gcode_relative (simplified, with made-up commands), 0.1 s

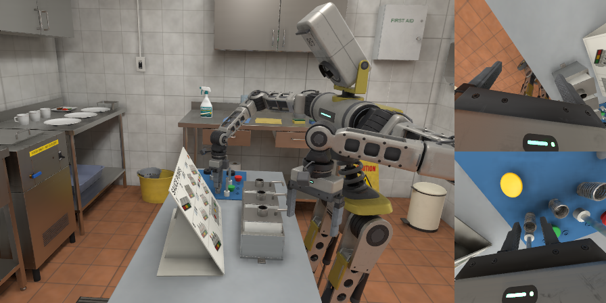R 439 -312 53, 1 1 -100, -49 -87 -1, 40. L 310 380 233, 1 0 -100, 55 -84 0, 110. Base. Camera 629 1033 607, -16 -94 -29, -99 16 2

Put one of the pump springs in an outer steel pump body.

T1 G91 G1 X0.0 Y0.0 Z0.0 A0.0 B0.0 C0.0 S19.3
